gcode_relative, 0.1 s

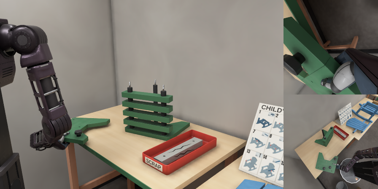R 418 -145 762, 92 -37 16, 13 -12 -98, 17, tips 14 19 104, 18 48 107, 4 47 106, -10 46 102, -23 44 92. Base. Camera -761 -520 1290, 97 -1 -26, -2 -100 -4

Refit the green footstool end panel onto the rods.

G91 G1 X0.1 Y-0.2 Z1.7 A0.0 B0.0 C0.0 S1.4
